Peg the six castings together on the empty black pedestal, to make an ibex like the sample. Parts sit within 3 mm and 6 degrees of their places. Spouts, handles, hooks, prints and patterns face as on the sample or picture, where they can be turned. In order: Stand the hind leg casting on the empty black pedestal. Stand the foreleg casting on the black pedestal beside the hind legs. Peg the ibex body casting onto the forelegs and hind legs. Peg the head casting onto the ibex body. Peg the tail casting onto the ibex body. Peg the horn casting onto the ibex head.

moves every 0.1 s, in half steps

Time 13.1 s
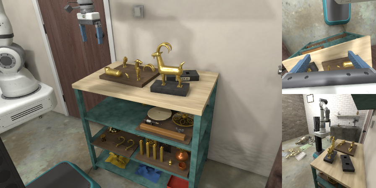C527 R440546483500600500423500564110e362450451

hold
B500500497
B500500490
B500500478
B500500462
R502500499 B500500447
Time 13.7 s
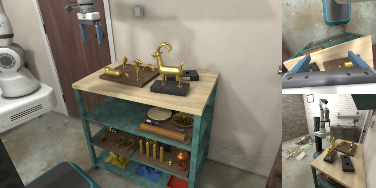C527 R441546480500600500425500566110e362450450

B500500434
B500500422
R500500497 B500500411
B500499400
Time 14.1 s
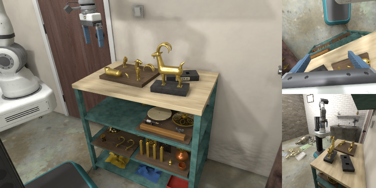C527 R446546467500600500435500576110e364450448

B500499391
R499500498500502500500 B500499384
B500498379
B500498377
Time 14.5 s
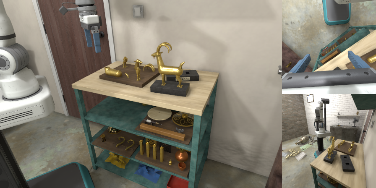C527 R450546445500600500453500589110e365450445

B500498377
B501496379
B501496384
B498500394
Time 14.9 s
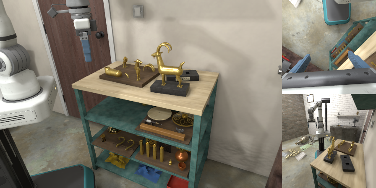C527 R450547419499600500477500597110e367450441

B500496404
B501494417
R509504495 B498497430
B499496440
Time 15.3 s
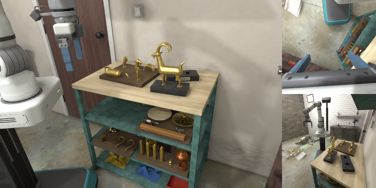C527 R443547402500600500496500600110e367450438

B500494455
R507506492 B499495468
R498500504500498500500
B502494488
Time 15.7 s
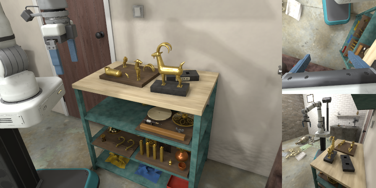C527 R441546395500600500503500600110e367450436

R504502499 B508494490
B516494492
B522495494
B530495495
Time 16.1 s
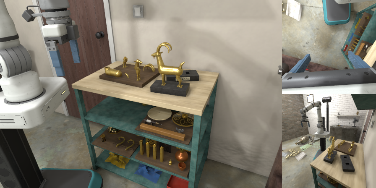C527 R445546390500600500507500600110e374450435

B535496498
B541497495
B545497492
B550497488
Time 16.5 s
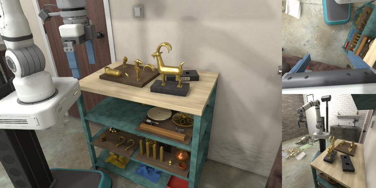C527 R460546385500600500511500599110e390450432

B552497485
B555498483
B556498481
B557497480
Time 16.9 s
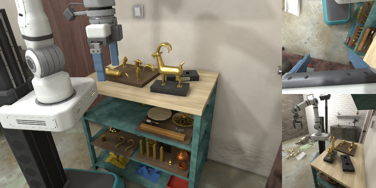C527 R479546377500600500516500599110e412450428

R499500498 B555497479
B553497480
B551497482
B548497484
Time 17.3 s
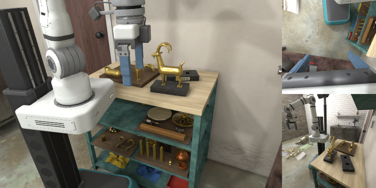C527 R496546368500600500522500598110e433450423

R503500500 B543497486
B538497488
B532497492
B525496496
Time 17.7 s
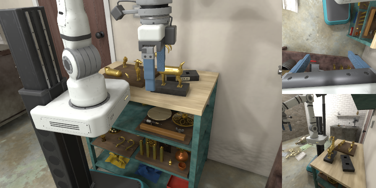C527 R510546360500600500527500596110e448450418

B518496498
B512496500
hold
hold
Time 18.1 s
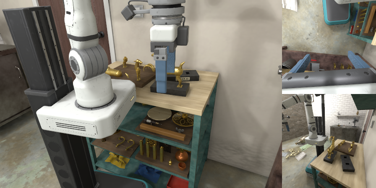C527 R515547358500600500528500596110e454450417

hold
R503502513500500500460 B500500500
R509506528500500500460
R516508559500502500460
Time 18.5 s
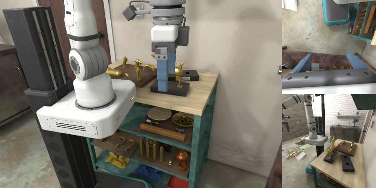C527 R515547361500600500528500596098e453450417

R520506584500504500460
R521506608500504500460
R523506617500502500460
R518506623502502499464
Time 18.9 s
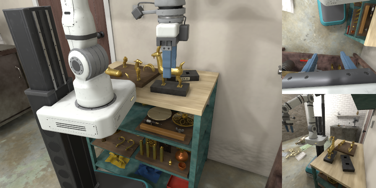C527 R519549380499600499530501595062e447450422

R514506624502504499500
R509506625
R505504626503504500500
R499504625503504500500
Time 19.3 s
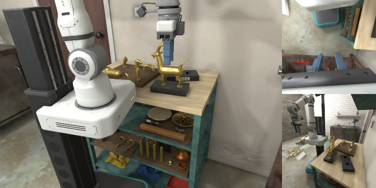C527 R521550405500600499532501595035e439451422

R494506625503504500500
R491506624502504499500
R488504624502504499500
R484504625503504500500
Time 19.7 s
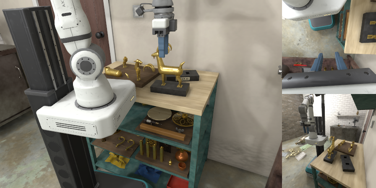C527 R518551429500600499535501594035e436451418

R481506624503504500500
R475506624503504500500
R471506622501504502500
R468506622501504502500
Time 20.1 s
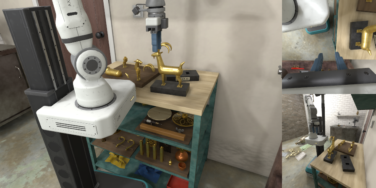C527 R513552453500600499537501593035e441451415

R468506622503504500500
R466506621503504500500
R462506619503504500500
R462508619501504502500
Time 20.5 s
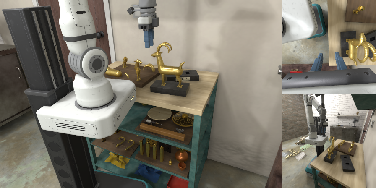C527 R506553477500600499540501592035e450450419

R460508621501504502500
R459508619501504502500
R456508619503504500500
R455508617503504500500
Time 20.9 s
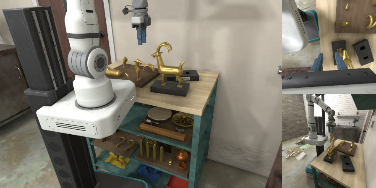C527 R497555500500600499543501590035e457451431

R455508617
R455508617501504502500
R455510617500504500500
R455510617500504500500
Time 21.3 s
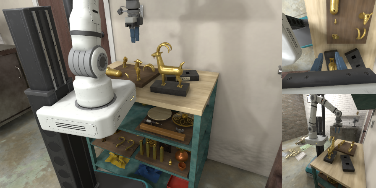C527 R488556523500600499545501589035e460454446

R455512617501504502500
R456512616503504500500
R457512617503504500500
R457512617501504502500
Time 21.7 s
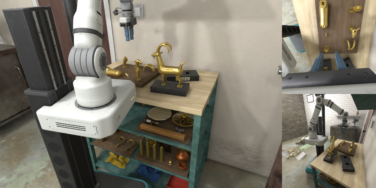C527 R479558546500600500547500588035e460461464

R459516616501504502500
R462518617500504500500
R462518617502504499500
R463520618
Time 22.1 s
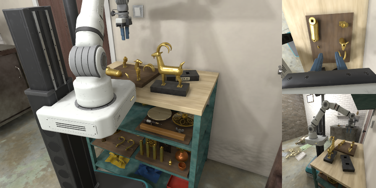C527 R470562569500600499550501587035e459473483

R468524614501504502500
R474530607501504502500
R477534594
R485534565502502499500
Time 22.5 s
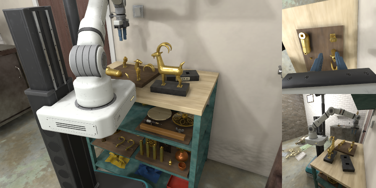C527 R464567590500600499552501586035e457490500

R493528536
R500516513
hold
R500500500
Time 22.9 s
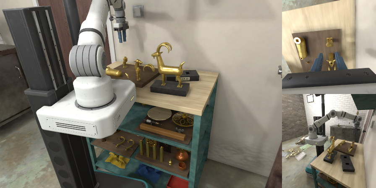C527 R463571595500600500552500585035e457496504

hold
hold
R500508500
R502520499
R504540499
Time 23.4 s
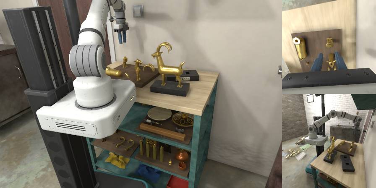C527 R463574595500600500552500585035e457497504

R506554501
R506564501
R504564499
R504550499
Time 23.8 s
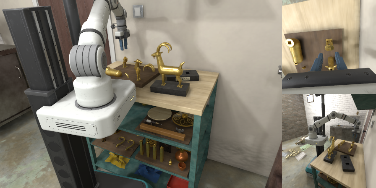C527 R464586595500600500552500585035e457500506

R502532499
hold
R500504500
hold
hold
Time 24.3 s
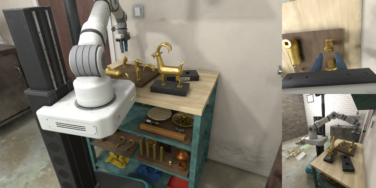C527 R464589595500600500552500585035e458502507

R500510500
R500524500
R503542500
R503550500501500502500
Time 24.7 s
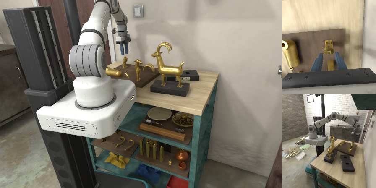C527 R464594595500600500552500585035e458503508

R502546499
R500532500
R500514500
hold
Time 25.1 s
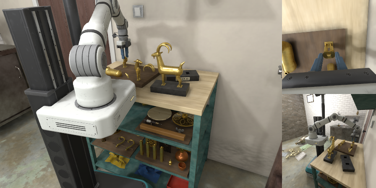C527 R464600595500600500552500585035e458506510

hold
hold
hold
R500500500500500500465
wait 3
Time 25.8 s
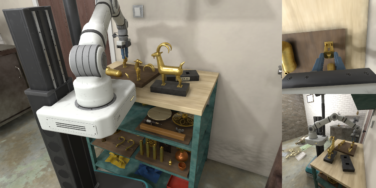C527 R464600595500600500552500585024e458506510

hold
hold
hold
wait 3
R500488500
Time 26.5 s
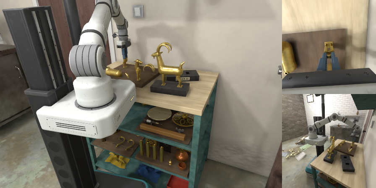C527 R464600595500600500552500585012e458506510

R500476500
R500460500
R503450498500498500500
R512432493500492500500
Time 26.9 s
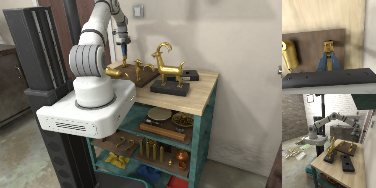C527 R464594595500600500552500585012e458503508

R524418486500488500500
R545414473500488500500
R563424458500486500500
R579440448500486500500
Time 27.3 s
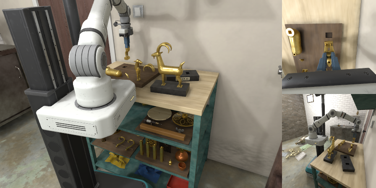C527 R472578590500600500544500590012e462494502

R588454444500486500500
R593470440500486500500
R596482437500486500500
R596490437500486500500
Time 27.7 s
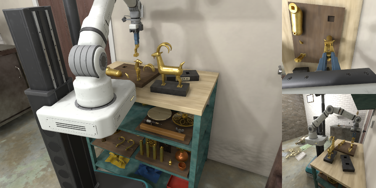C527 R491572579499600500535500594012e470485493

R596496437500486500500
R596504437500484500500
R596510437499484498500
R596514437499486498500
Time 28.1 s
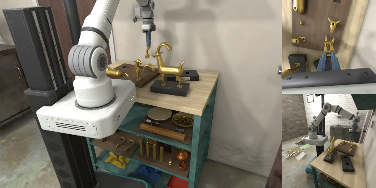C527 R510573566499600500525500597012e478481486

R594518439500486500500
R591524438500486500500
R591528438500486500500
R590536440500486500500
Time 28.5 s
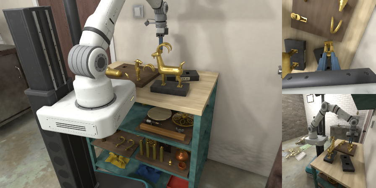C527 R529577554499600500515500599012e487480482

R588540444500486500500
R577546449500486500500
R562548459499488498500
R537542473499492498500
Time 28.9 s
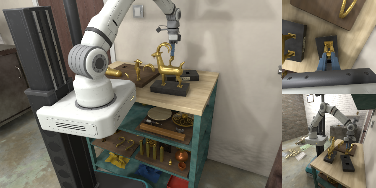C527 R545587545499600500506500600012e496484480

R519530488500494500500
R505514496
hold
hold
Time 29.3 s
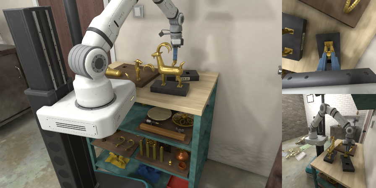C527 R548591543499600500503500600012e499486480

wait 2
R500502500
R502506499499500498500
R502510499
R499512498
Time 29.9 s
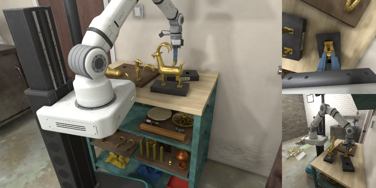C527 R548592543500600500503500600012e499487480

R499514498
R500518500
R500524500
R500532500
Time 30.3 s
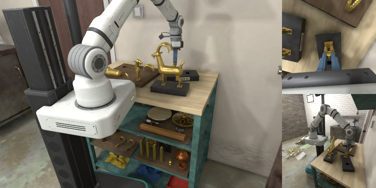C527 R548595543500600500503500600012e500488481

R498534501
R500532503
R498526501
hold
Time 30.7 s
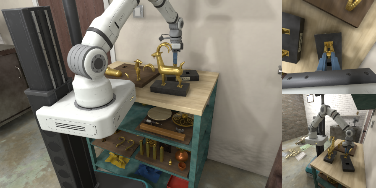C527 R548597543500600500503500600012e500489482

R500514500
R500504500
R500502500
hold
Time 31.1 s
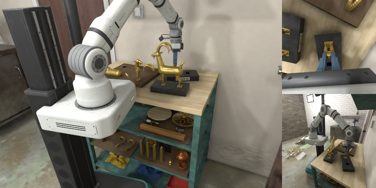C527 R548597543500600500503500600012e500489482

hold
R500504500498500501518
hold
hold
hold
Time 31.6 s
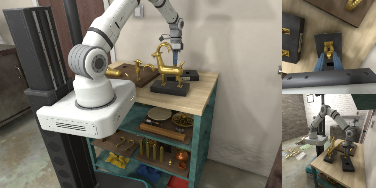C527 R548598543499600499503501600027e500489482

R499500498
hold
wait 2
R500488500500500500505
R497474500500502500500
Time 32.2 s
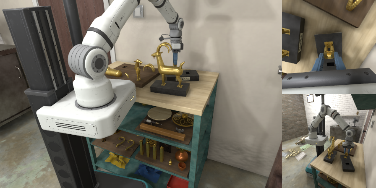C527 R548597543499600499503501600030e500489482

R492448499500506500500
R480430498500512500500
R457422493500518500500
R430428489500520500500
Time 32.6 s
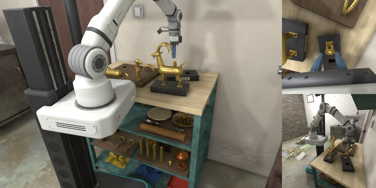C527 R544585542499600499511501599035e495482478

R408444483500522500500
R397462482500522500500
R391482481500522500500
R390496483500520500500
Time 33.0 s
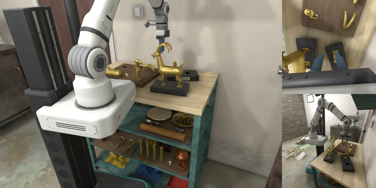C527 R524577538500600500526500597035e483470471

R391508481500520500500
R391520481500522500500
R397534482498522501500
R402546483498520501500
